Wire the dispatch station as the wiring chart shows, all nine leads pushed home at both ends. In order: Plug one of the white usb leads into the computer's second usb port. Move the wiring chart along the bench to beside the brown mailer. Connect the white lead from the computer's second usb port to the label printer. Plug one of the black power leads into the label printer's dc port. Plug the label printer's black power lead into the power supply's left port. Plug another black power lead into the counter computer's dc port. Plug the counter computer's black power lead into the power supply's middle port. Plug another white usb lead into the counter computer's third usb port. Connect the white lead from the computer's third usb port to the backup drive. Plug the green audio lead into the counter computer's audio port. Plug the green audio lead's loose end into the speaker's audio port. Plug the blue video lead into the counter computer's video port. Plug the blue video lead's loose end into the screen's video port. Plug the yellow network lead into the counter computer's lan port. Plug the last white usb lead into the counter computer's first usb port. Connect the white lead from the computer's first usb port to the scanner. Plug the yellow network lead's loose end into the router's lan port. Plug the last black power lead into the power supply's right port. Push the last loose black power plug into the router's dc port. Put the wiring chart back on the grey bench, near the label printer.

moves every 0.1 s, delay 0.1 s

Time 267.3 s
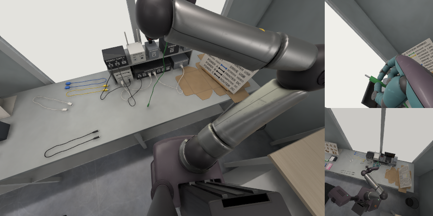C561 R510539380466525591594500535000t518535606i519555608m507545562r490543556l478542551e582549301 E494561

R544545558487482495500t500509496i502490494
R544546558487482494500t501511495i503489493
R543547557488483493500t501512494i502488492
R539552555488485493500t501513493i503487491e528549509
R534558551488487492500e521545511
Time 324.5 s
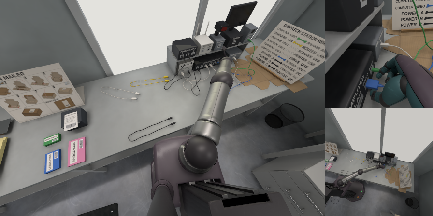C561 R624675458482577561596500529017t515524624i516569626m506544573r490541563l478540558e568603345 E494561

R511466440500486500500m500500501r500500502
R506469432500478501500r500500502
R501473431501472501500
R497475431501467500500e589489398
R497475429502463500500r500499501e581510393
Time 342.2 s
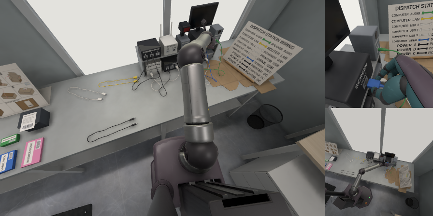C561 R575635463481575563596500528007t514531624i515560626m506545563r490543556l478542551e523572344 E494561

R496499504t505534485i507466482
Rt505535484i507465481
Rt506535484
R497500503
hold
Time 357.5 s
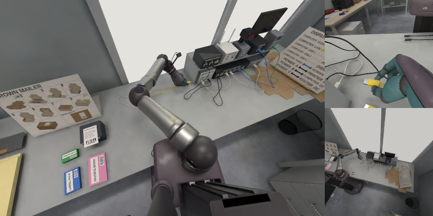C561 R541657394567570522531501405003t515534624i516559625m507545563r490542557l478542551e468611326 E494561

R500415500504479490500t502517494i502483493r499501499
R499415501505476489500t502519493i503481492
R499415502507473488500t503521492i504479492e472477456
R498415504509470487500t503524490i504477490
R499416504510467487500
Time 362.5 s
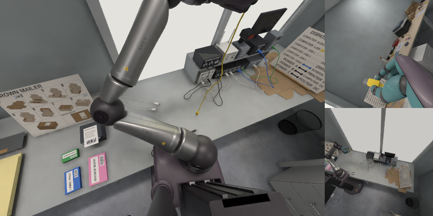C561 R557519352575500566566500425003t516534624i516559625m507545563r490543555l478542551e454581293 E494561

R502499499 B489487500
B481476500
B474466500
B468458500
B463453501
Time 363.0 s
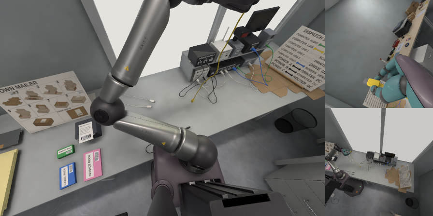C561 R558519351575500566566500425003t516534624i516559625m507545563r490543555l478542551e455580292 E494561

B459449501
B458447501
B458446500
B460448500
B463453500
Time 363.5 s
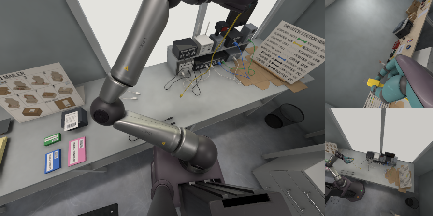C561 R557519352575500566566500425003t516534624i516559625m507545563r490543555l478542551e454581293 E494561

B467459500
B473466500
B480475500
B488485500
B496492500
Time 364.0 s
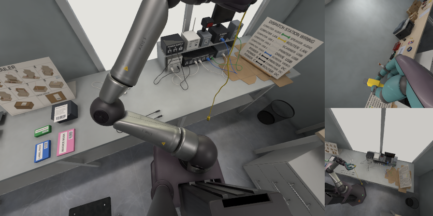C561 R557519352575500566566500425003t516534624i516559625m507545563r490543555l478542551e453581293 E494561

B502489500
B506480500
B507475500
B505481500
hold
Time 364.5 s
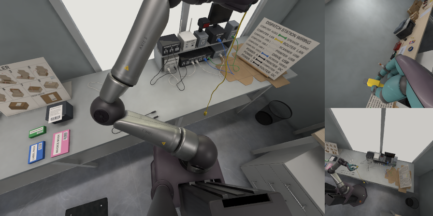C561 R558519352575501566566500425003t516534624i516559625m507545563r490543555l478542551e453581292 E494561

hold
hold
hold
hold
hold
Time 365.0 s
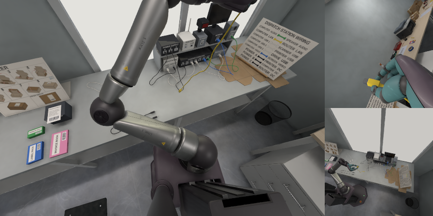C561 R557519352575500566566500425003t516534624i516559625m507545563r490543555l478542551e454581293 E494561

Rt502510497
hold
hold
hold
hold
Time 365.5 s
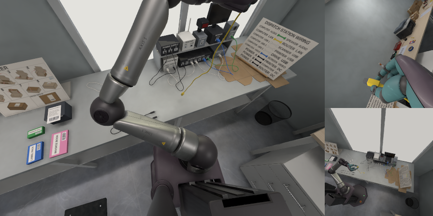C561 R557519352575500566566500425004t517534624i516559625m507545563r490543555l478542551e454581293 E494561

hold
hold
hold
hold
hold
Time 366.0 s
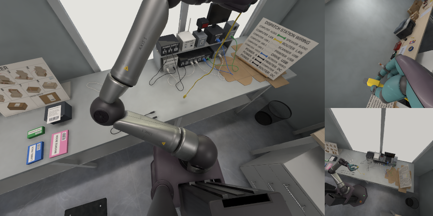C561 R557519352575500566566500425004t517534624i516559625m507545563r490543555l478542551e454581293 E494561

hold
hold
hold
hold
hold
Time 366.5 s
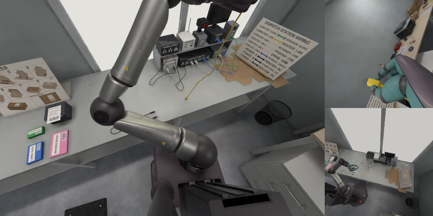C561 R557519352575500566566500425004t517534624i516559625m507545563r490543555l478542551e454581293 E494561

hold
hold
hold
hold
hold
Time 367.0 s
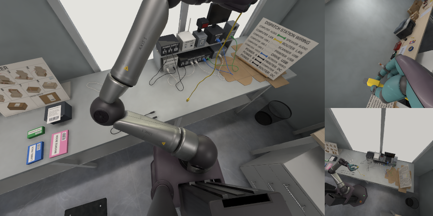C561 R557519352575500566566500425004t517534624i516559625m507545563r490543555l478542551e454581293 E494561

hold
hold
hold
R503500501
R508500513
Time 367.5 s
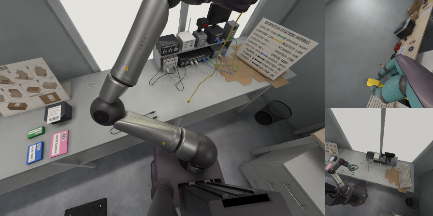C561 R557519352575500566566500425004t517534624i516559625m507545563r490543555l478542551e454581293 E494561

R514500529
R522500548
R529500562
R537502569500499500500
R543506569500497500500t500511497i501488496
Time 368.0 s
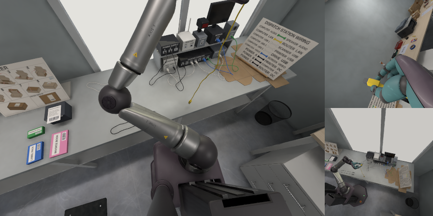C561 R566519372576500566566500424003t517534624i516559625m507545563r490543555l478542551e462578306 E494561

R551512562500493500500t501514496i502485495
R559518554500490500500t501516494i503483493
R565524547500486500500t502519493i504481492
R569528542501485500500t502521492i504479490
R571530539501483500500t502524491i503477489
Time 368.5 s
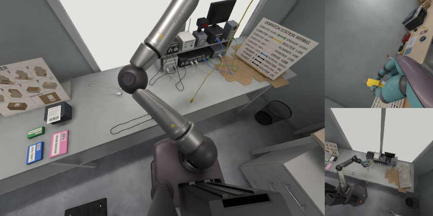C561 R586526391567500574574500433003t517534624i518558625m507545563r490543555l478542551e475573320 E494561

R571530537501483500500
R571531536500483500500
R571531535500483500500
R572531536500483500500
R572531536500483500500
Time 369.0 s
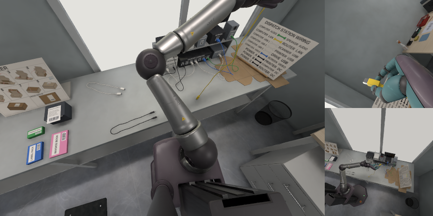C561 R611538407550500587587500450003t517534624i516558625m507545563r490543555l478542551e492564328 E494561

R572531536500483500500
R571531536500483500500
R571530536500483500500
R569529536500483500500
R565529535500483500500
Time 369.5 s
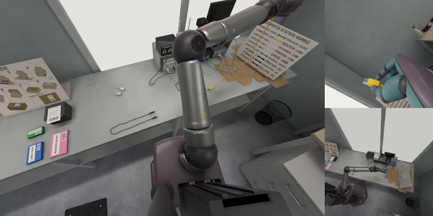C561 R640552424528501596596500472003t517534624i516558625m507545563r490543555l478542551e524553330 E494561

R560530533500483500500e607497486
R548537532498483500500
R535548530494483501500
R514557526491484501500
R492562519488486501500
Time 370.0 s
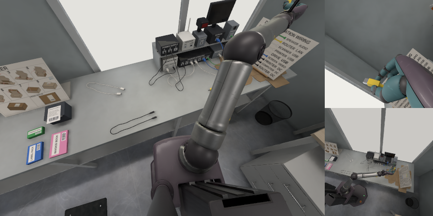C561 R655568436509506599600501491003t517534624i516558625m507545563r490543555l478542551e560554325 E494561

R472564514486488500500
R458567511484489500500
R453567509484491499500t501520493i503482493
R451567508484491499500t501512496i502489496
R451566507484492499500t501511497i502490497
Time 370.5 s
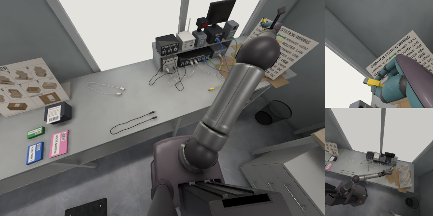C561 R641593441496525597600500504003t516534624i516558625m507545563r490543555l478542551e563555324 E494561

R450566507484492499500t501510497e480505515
R450567507483492499500e478508518
R450567507484492498500e478511520
R451566507484492498500i501489496e478514521
R451566507484492497500e478516521
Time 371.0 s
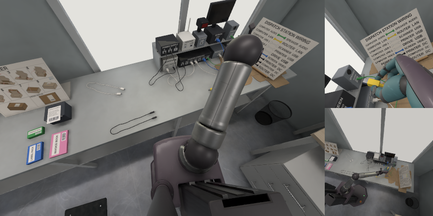C561 R622620444487545588599500515003t516534624i516559625m507545563r490543555l478542551e555558330 E494561

R451566508484492497500
R451566508484493497500
R451566508484493497500
R451566509484493496500
R452566511485493496500
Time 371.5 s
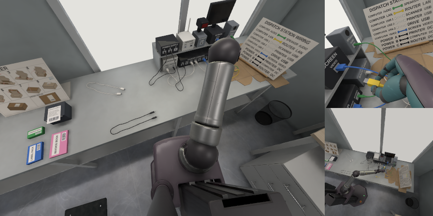C561 R604646447481563575597500524003t516534624i516559625m507545563r490543555l478542551e546566339 E494561

R453566514486493496500
R458565521489494496500
R463561529492496497500
R471551533
R478538533
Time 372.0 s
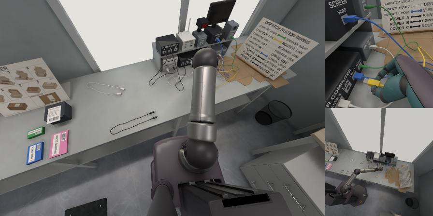C561 R588671455479574564595500531003t516534624i516559625m507545563r490543555l478542551e538583349 E494561

R486523525499499500500t501514496i502486495
Rt501515495
Rt501510497i502490497
hold
Ri502489496
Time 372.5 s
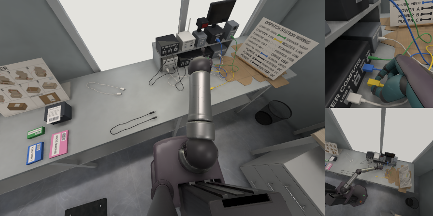C561 R585677461478575563595500532003t516534624i516559626m507545563r490543555l478542551e538592351 E494561

hold
hold
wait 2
R498498500
hold
hold
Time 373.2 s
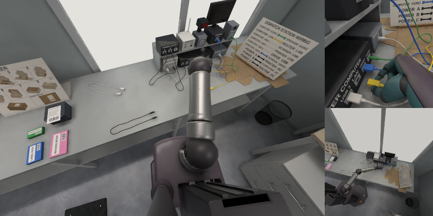C561 R584677461478575563595500532003t516534624i516559625m507545563r490543555l478542551e538592351 E494561

hold
R500499499
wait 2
R499499503
R498500507
R498500509500500499500
R497500509
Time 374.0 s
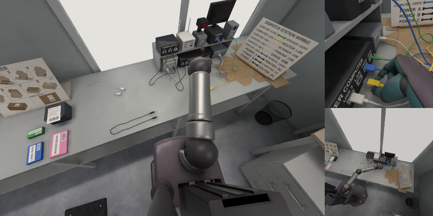C561 R584677463478575563595500532003t516534624i516559625m507545563r490543555l478542551e538594351 E494561

R497499508
R497499507500501500500
R498499505500502500500
R498498503500504500500
hold
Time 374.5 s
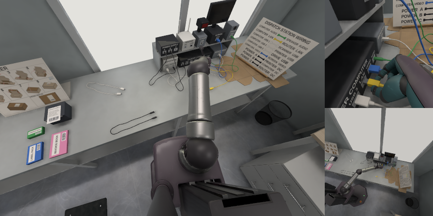C561 R583677466480575563595500531004t516533624i516558625m507545563r490543555l478542551e537597352 E494561

R498499501
Rt502513496i502488496
Rt502516494i502485494
Rt503518493i503483493
Rt503521492i503480492
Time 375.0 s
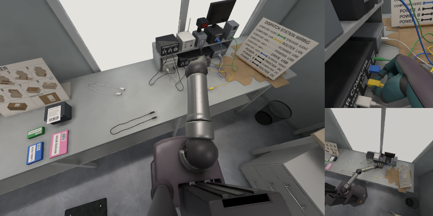C561 R583677466481575563596500529003t515534624i516558625m507545563r490543555l478542551e536598352 E494561

R499499500t504526489i505475488
R497499502t505532485i507469484
R495499504t505533484i507468483
R493499506i507467482
R491499508
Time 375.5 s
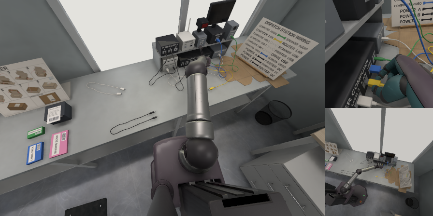C561 R582677467481575563596500528002t515535623i516558625m507545563r490543555l478542551e536598353 E494561

R491498510
R491498510
hold
hold
hold
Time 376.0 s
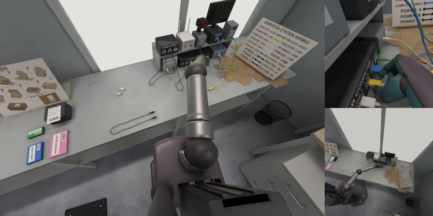C561 R581677469482575563596500528001t514536623i516559625m507545563r490543555l478542551e536601353 E494561

hold
Rt507532485
hold
R494499503
R499499500
R503499497
R504499496
hold
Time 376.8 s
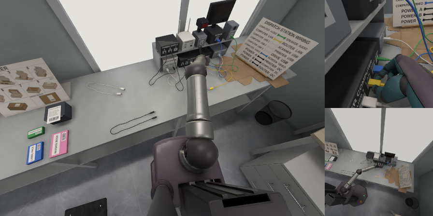C561 R582677469482575563596500528002t515535623i516559625m507545563r490543555l478542551e536600353 E494561

hold
Rt506530486i506470484
Rt505522491i504477490m500500499
Rt504514495i502484494l500500499
Ri502484494
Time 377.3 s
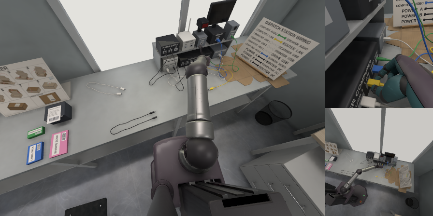C561 R582677468481575564596500529003t517534624i516559625m507545562r490543555l478542550e537599352 E494561

Rt502511497i501488496l501500500
Rt501504499i502496499l500500501
Rt500500499i501501500
Rt500498499i500504500
Rt500496500i500505500
Rt499496500i499506500m500499505r500498504l500500501
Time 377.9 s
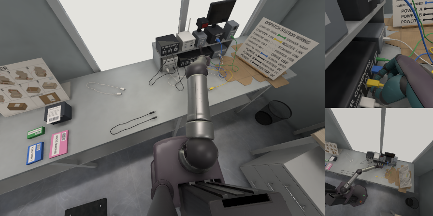C561 R583677468481575563596500529008t517531624i517562625m507545562r490543555l477542551e537599352 E494561

Ri499504500m499500507r500499503l501497504
Rm499499509r500498507l501498506
R500497497i499500500m500499507r500499503l501499503
R504488488t499500501i499500500r501497504l501500502
R509475477m500500502r500499503l501500502
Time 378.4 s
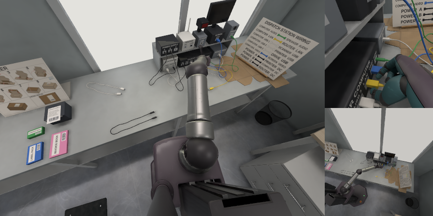C561 R583676467481575564596500529012t515528624i515566625m507543573r490540563l478540556e536598352 E494561

R514461462m500500502r500500504
R518451450
R520447442l500500502
R521445438t500499500
R521446436
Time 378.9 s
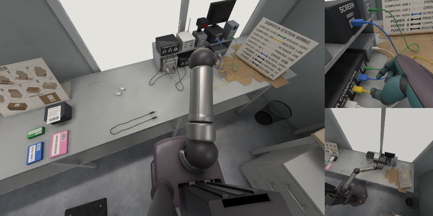C561 R590660450482575564596499528012t515528625i515566625m507543574r490540566l478540559e536573344 E494561

R519447434500502500500l500499501
R511451431500506500500
R501457432500510500500
R496470448
R496482468500506501500
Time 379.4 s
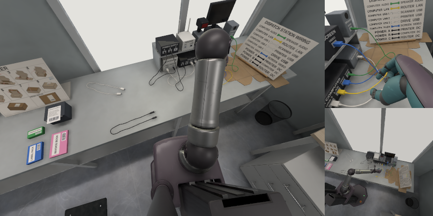C561 R594642426486574565598499521013t515527625i515566625m507543574r490540566l478539560e531552330 E494561

hold
hold
hold
Re503499499
hold
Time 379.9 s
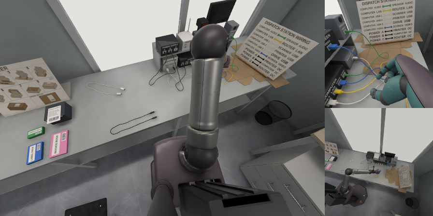C561 R593640423487574566598500519013t515527625i515566625m507543574r490540566l478539560e529549327 E494561

Re504499499
hold
Re504499499
hold
Re504499499
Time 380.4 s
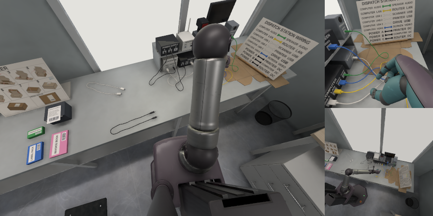C561 R593640423487574566598500519013t515527625i515566625m507543574r490540566l478539560e531549327 E494561

Re505499499
Re505499498
Re506499498
Re506499498
Re507498498
